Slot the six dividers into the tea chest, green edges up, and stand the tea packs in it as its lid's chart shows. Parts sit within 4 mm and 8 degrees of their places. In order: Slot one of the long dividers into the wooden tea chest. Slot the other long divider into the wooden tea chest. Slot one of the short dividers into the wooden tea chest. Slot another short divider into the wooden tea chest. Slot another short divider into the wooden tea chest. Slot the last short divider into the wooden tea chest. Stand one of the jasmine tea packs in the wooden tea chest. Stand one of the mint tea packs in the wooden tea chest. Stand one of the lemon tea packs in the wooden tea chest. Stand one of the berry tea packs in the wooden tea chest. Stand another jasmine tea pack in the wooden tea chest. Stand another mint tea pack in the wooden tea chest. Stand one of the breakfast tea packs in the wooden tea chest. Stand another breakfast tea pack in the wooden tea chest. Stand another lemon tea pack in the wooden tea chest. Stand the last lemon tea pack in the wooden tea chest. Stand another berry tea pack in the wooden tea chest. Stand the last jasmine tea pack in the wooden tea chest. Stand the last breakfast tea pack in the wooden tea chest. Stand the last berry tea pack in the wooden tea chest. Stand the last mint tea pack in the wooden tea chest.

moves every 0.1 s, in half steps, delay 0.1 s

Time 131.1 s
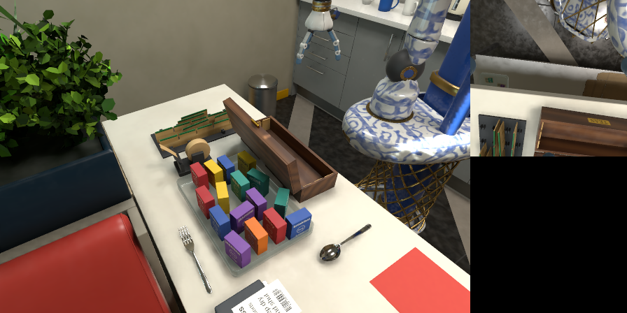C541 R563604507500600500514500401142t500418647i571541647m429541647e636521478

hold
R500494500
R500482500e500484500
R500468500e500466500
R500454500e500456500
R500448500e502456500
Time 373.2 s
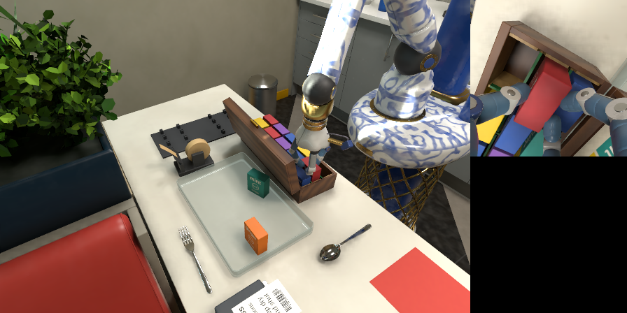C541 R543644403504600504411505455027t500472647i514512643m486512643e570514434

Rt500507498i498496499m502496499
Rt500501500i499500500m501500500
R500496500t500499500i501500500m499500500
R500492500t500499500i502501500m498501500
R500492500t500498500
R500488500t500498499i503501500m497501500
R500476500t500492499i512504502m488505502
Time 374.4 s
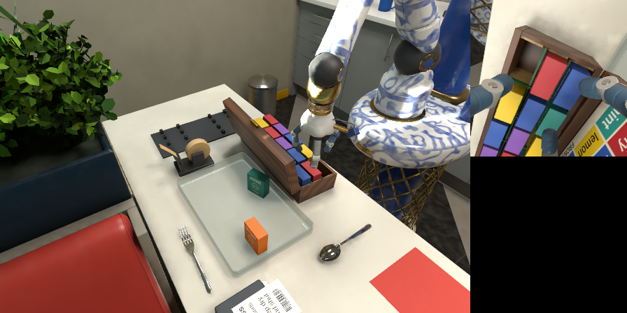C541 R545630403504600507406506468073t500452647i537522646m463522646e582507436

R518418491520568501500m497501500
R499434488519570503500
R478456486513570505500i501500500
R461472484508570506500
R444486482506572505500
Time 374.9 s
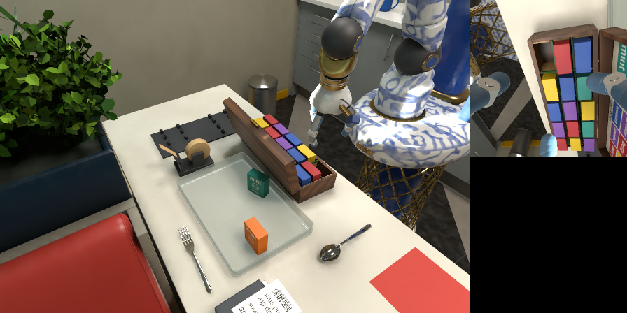C541 R548611401508598517404503528083t500450647i542525647m457525647e592503435

R432496480506572505500e442526485
R422506477505570507500
R418508475505568507500
R418508475505568507500
R416508474507570508500
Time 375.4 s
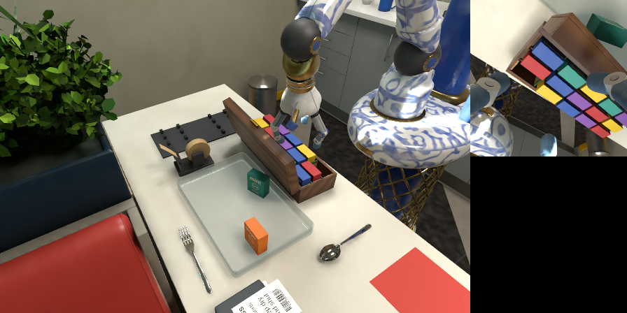C541 R530610395514598516441495581083t500450647i543524647m457525646e578510429

R415510476508570506500
R416510474508570506500
R416510474508568506500
R418508475511568506500
R424512478511570506500
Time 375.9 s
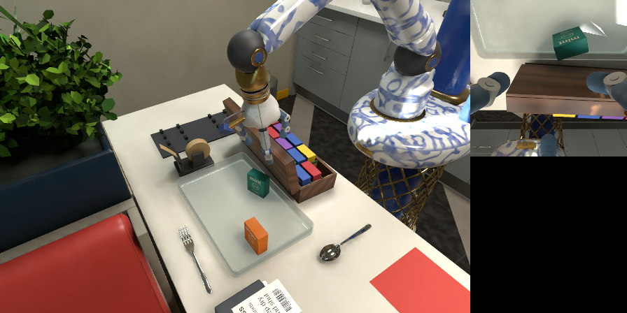C541 R508612388519597513502487599083t500450647i543524647m457525646e562525420

R431520482511568506500
R445530489513564505500
R462544500516556504500
R490570515520532501500
R515590528522510500500e493524487
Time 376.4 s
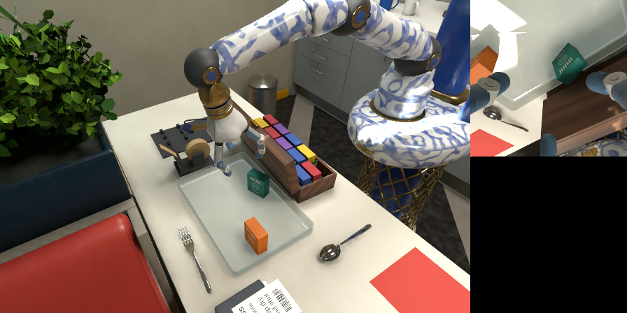C541 R492619385523597513558476578083t500450647i543524647m457525646e550545412

R532594535522498498500
R538582536519496499500
R533564527513498500500
R523544517
R510524507
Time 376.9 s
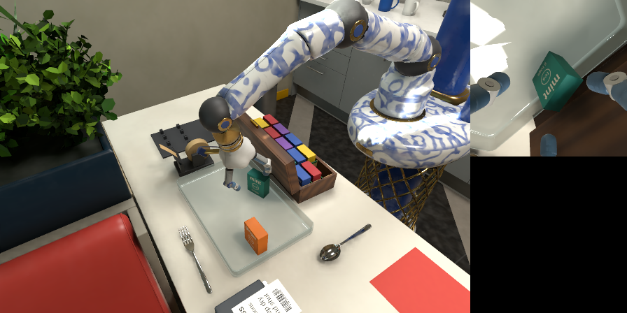C541 R499640393525593528560462571083t500450647i543524647m457525646e550549408

hold
hold
hold
hold
R504508505
R510518507
